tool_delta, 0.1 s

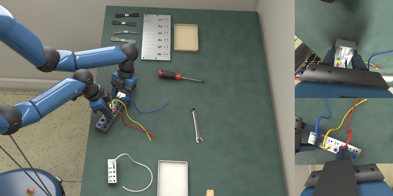R -125 1548 1167, 37 93 3, 9 0 -100, 4. L -82 1592 1264, -16 93 -33, 90 0 -44, 50. Camera 1610, 1 78 63, 100 -2 0

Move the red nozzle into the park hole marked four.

R500499505500500500496 L502499508500500500490
